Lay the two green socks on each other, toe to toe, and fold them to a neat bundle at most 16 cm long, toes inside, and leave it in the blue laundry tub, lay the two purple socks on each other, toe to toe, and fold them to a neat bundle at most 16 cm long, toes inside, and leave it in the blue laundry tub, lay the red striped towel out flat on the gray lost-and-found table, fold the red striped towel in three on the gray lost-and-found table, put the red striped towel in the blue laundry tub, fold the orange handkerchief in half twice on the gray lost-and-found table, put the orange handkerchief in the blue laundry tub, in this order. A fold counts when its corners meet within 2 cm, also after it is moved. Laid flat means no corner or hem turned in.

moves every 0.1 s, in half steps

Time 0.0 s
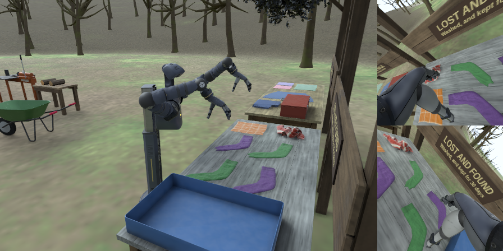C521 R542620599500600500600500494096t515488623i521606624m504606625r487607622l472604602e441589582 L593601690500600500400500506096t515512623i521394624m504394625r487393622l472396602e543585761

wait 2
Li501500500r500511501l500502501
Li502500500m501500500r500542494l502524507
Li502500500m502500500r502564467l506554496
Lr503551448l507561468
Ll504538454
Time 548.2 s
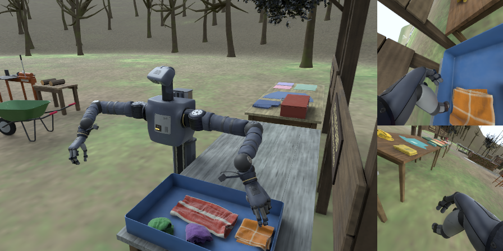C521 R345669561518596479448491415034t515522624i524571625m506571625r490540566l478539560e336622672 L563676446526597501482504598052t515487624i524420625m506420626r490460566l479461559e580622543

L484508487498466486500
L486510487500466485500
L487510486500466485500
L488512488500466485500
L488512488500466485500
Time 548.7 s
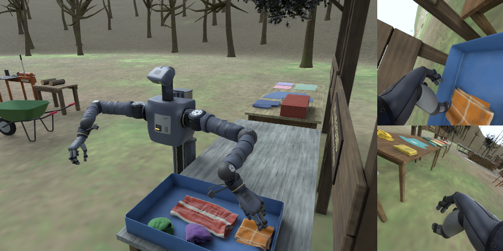C521 R345669561518596479448491415034t515522624i524571625m506571625r490540566l478539560e336622672 L560678442537592510452510587052t515487624i524420625m506420626r490460566l479461559e568627530

L488512488502466484500
L488512488502466484500
L488512488500466485500
L489510485500468485500
L489510485500468485500
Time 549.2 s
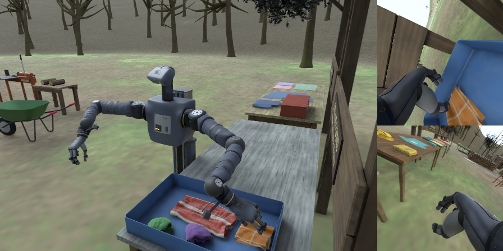C521 R345669561518596479448491415034t515522624i524571625m506571625r490540566l478539560e336622672 L558681439543587523430517569052t515487624i524420625m506420626r490460566l479461559e551632518

L491510489501470487500
L492508492500478489500
L496504495501486491500
hold
hold
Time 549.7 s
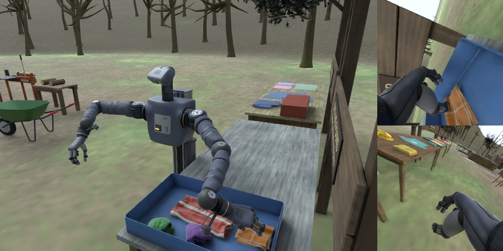C521 R344669561518596479448491415034t515522624i524571625m506571625r490540566l478539560e336622672 L556683437546582533419524553052t515487624i524420625m506420626r490460566l479461559e535635511

hold
hold
L502500499500500496500
L507500501500502489500
L514500503502504480500
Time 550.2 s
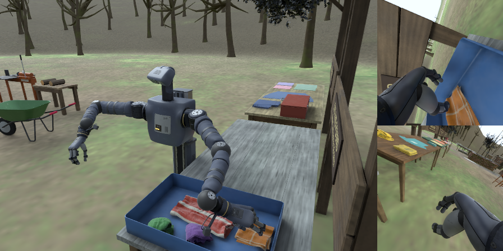C521 R344669561518596479448491415034t515522624i524571625m506571625r490540566l478539560e336622672 L556683437550580533420527554052t515487624i524420625m506420626r490460566l479461559e535635512

L520498502503506472500
L523498503505508470500
L526498504504508468500
L528498503503508466500
L525500502503508466500
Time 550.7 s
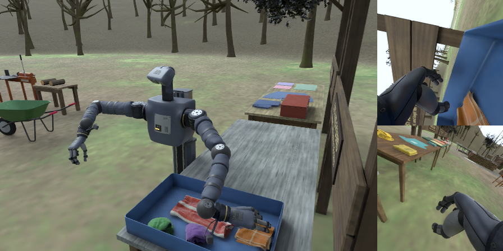C521 R345669561518596479448491415034t515522624i524571625m506571625r490540566l478539560e336622672 L564682438573561531435547560052t515487624i524420625m506420626r490460566l479461559e535639512

L523500503504506468500
L523500503503506471500
L519500503501506478500
L514500503503504486500
hold
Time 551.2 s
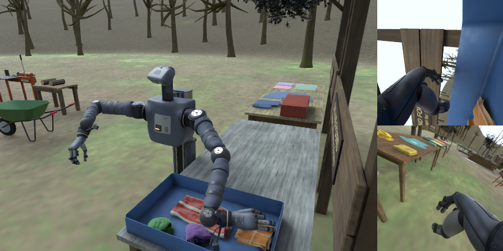C521 R345669561518596479448491415034t515522624i524571625m506571625r490540566l478539560e336622672 L570681439587541528451558565052t515487624i524420625m506420626r490460566l479461559e535642513

hold
hold
L499498503501504502500
L501496506501508508500
L500492511502514514500
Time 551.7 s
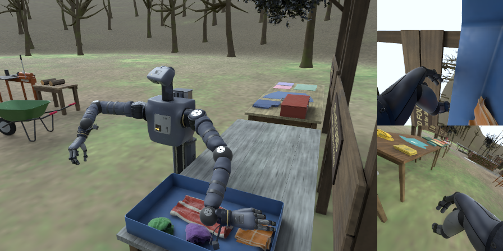C521 R344669561518596479448491415034t515522624i524571625m506571625r490540566l478539560e336622672 L570681439587543526452557567052t515487624i524420625m506420626r490460566l479461559e539641514

L497490514504520520500e575460523
L498488516505524522500
L498488516506526524500
L498488516506526524500
L498490516506526524500
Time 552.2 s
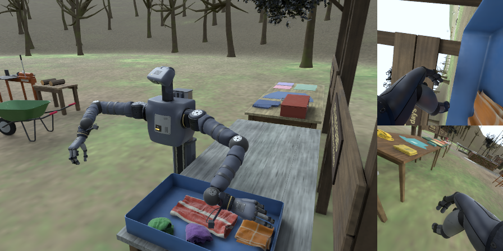C521 R344669561518596479448491415034t515522624i524571625m506571625r490540566l478539560e336622672 L569678442581557511457546578052t515487624i524420625m506420626r490460566l479461559e559631523

L498488516506526524500
L498488516506524524500
L498488516506524524500
L498490516506526524500
L500490515506526524500
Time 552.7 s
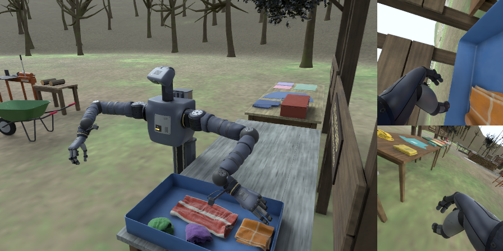C521 R344669561518596479448491415034t515522624i524571625m506571625r490540566l478539560e336622672 L568676446565575495471532590052t515487624i524420625m506420626r490460566l479461559e574625536

L500492515506526524500
L502500519508526523500
L505508522509526522500
L508516523511528521500
L508520525512528519500
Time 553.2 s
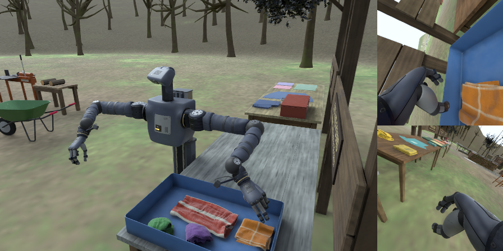C521 R344669561518596479448491415034t515522624i524571625m506571625r490540566l478539560e336622672 L568677451548587487487521597052t515487624i524420625m506420626r490460566l479461559e584621550

L509522527512528519500
L508522525512528519500e521496543
L510522524512526519500
L510522524512526519500
L508522525512528519500
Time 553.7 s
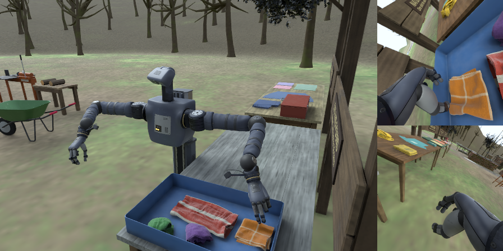C521 R345669561518596479448491415034t515522624i524571625m506571625r490540566l478539560e336622672 L569684458526596488513508599052t515487624i524420625m506420626r490460566l479461559e589619561

L508522525512528519500
L508522525512528519500
L508522525512528519500
L508520523510528519500
L507518521510526518500
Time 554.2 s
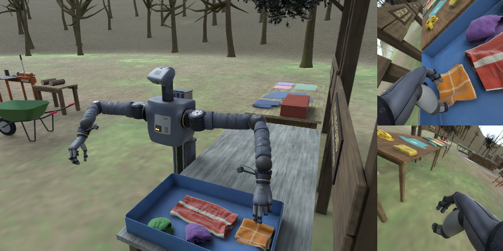C521 R345669561518596479448491415034t515522624i524571625m506571625r490540566l478539560e336622672 L571690465507600495538502593052t515487624i524420625m506420626r490460566l479461559e590619565

L504514516508518514500
L502512510506512508500
L500516504503508503500
L498522501
L498528501
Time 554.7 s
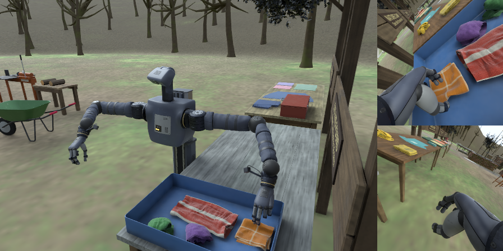C521 R345669561518596479448491415034t515522624i524571625m506571625r490540566l478539560e336622672 L572694468500600499547501588052t515487624i524420625m506420626r490460566l479461559e590621563

L500530500
L500532500502500499500
L500532500
L500530500
L500524500
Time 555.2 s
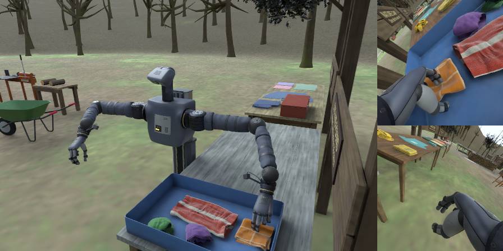C521 R345669561518596479448491415034t515522624i524571625m506571625r490540566l478539560e336622672 L572703468500600500547500588052t515487624i524420625m506420626r490460566l479461559e588622560

hold
L500504500
L501502502502500499500m501499500
hold
L500502500m501499500
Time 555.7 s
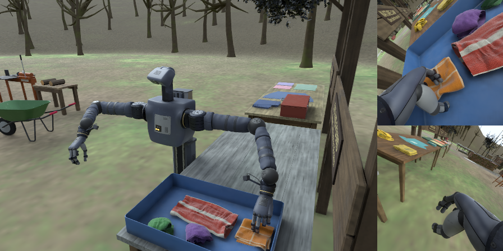C521 R344669561518596479448491415034t515522624i524571625m506571625r490540566l478539560e336622672 L572704468500600500547500588052t515487624i524420625m506420625r490460566l479461559e588623559

Lt500495500i500504500m500504500
L499502498i500505500m500505500
Lt500495500
L498502496t500496500i500504500m500505500
L498502494t500496500i500504500m500505500
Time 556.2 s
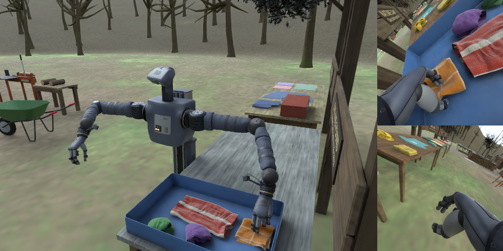C521 R344669561518596479448491415034t515522624i524571625m506571625r490540566l478539560e336622672 L571705467500600500547500588040t515481624i524426625m506426625r490460566l479461559e588623559

L496502495i500504500
L496502495t500497500i500504500m500504500
L498502494t500496500i500504500m500504500
L498502494i500504500m500504500
L498502494t500496500i500504500m500504500
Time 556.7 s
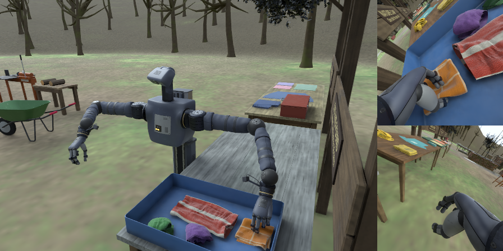C521 R344669561518596479448491415034t515522624i524571625m506571625r490540566l478539560e336622672 L570705466500600500547500588030t515477624i524432625m506432625r490460566l479461559e587623557

L498502494t500496500i500504500m500504500
L498502494t500496500i500504500m500504500
L498502494t500496500i500503500m500504500
L498502494t500496500i500503500m500504500
L497502493t500496500i500503500m500504500
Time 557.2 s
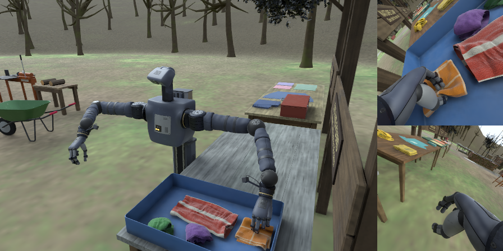C521 R344669561518596479448491415034t515522624i524571625m506571625r490540566l478539560e336622672 L570705464500600500547500588019t515472624i524438625m506438625r490460566l479461559e587623556

L497502493t500496500i500503501m500504501
L498502494t499496500i500503501m500504501
L498502494t500495500i500503501m500504501
L498502494502500499500t500495500i500504500m500505500
L498502494t500495500i500505500m500505500
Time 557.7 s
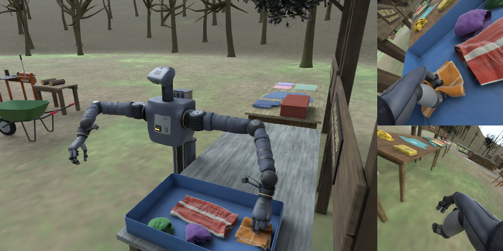C521 R344669561518596479448491415034t515522624i524571625m506571625r490540566l478539560e336622672 L569704463500600501547499588005t515465625i523445625m506446625r490460566l479461559e586623554

Lt500495500i500505500m500505500
L499502498t500494500i500505500m500505500
Lt500493499i500506499m500506499
Lt500495499i500504499m500502499
Lt501480493i498509496m499509495r500500499l500500499
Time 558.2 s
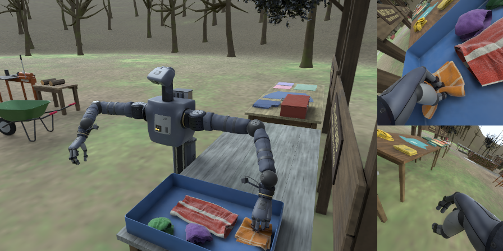C521 R344669561518596479448491415034t515522624i524571625m506571625r490540566l478539560e336622672 L569704462500600501547499588000t515464626i524449626m507450626r490460566l479461559e586623554

Lt503466485i495515493m498515491r500500497l500500498
Lt505458477i493520490m497520488l501500497
Li493519491r500500497l501499497
Li492518491r500500497
Ll501499498
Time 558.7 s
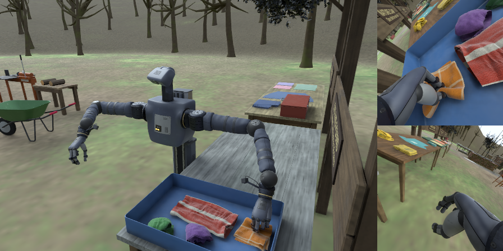C521 R344669561518596479448491415034t515522624i524571625m506571625r490540566l478539560e336622672 L569704462500600501547499588000t515462625i524450625m506451625r490460561l479460555e586623554

Li494519490r500500497l500500498
L500500500l500500498
L500494500r500499497l500500498
L501480502l500499498
L500466504r500499498
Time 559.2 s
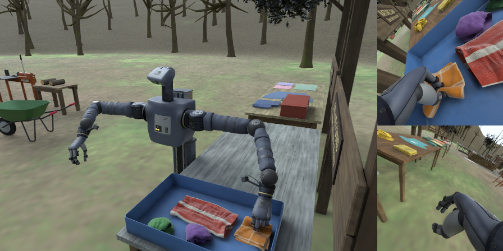C521 R345669561518596479448491415034t515522624i524571625m506571625r490540566l478539560e336622672 L569702462500600501547499588000t515462625i523450625m506451625r490459558l479460552e586623555

L499458507r500499498l500499499
L499452507502500499500l500499499
L498448505507500497500r499499499
L498444505510500493500r499499499
L499444507512500493500
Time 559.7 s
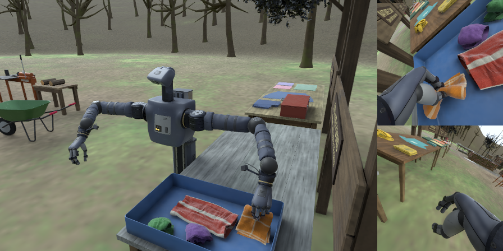C521 R345669561518596479448491415034t515522624i524571625m506571625r490540566l478539560e336622672 L568687464504600506547493588000t515462625i523450625m506451625r490458556l478458551e588621558

L501448513516500491500
L503454518521500489500r500499500
L505460522525500487500
L504470520521500489500
L504480514514500492500
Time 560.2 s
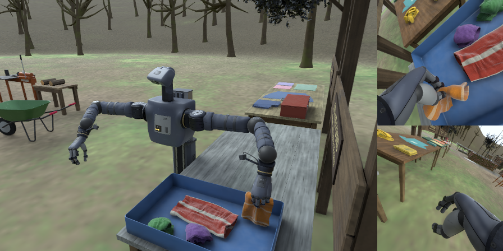C521 R344669561518596479448491415034t515522624i524571625m506571625r490540566l478539560e336622672 L570677470513596525545472585000t515461625i523450625m506451626r490457556l478458551e587620556

L501490508509500496500
L502496504
hold
L500500500
hold
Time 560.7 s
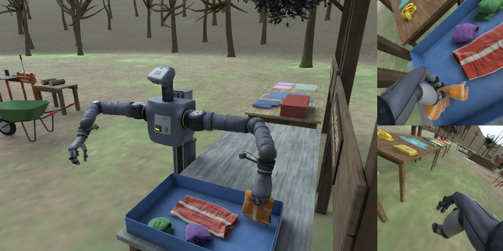C521 R345669561518596479448491415034t515522624i524571625m506571625r490540566l478539560e336622672 L570676471514595527545469584000t515461625i523450625m506451626r490457556l478458551e586620555

hold
hold
hold
hold
hold
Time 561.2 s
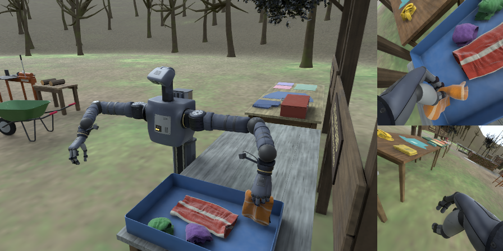C521 R345669561518596479448491415034t515522624i524571625m506571625r490540566l478539560e336622672 L570676471514595527545469584000t515461625i523450625m506451626r490457556l478458551e586620555

hold
hold
hold
hold
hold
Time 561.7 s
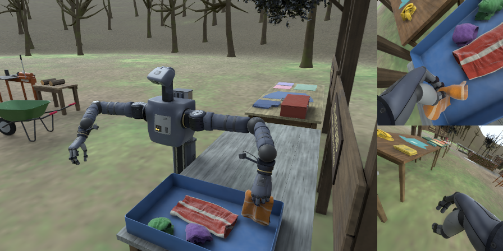C521 R345669561518596479448491415034t515522624i524571625m506571625r490540566l478539560e336622672 L570676471514595527545469584000t515461625i523450625m506451626r490457556l478458551e586620555

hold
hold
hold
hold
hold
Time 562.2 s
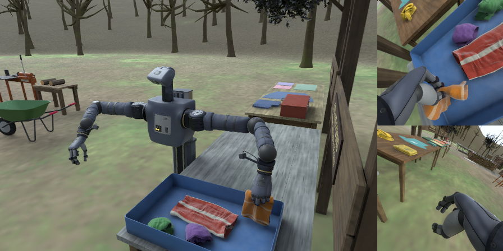C521 R345669561518596479448491415034t515522624i524571625m506571625r490540566l478539560e336622672 L570676471514595527545469584000t515461625i523450625m506451626r490457556l478458551e586620555

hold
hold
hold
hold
L498502494
L494508485502500499500
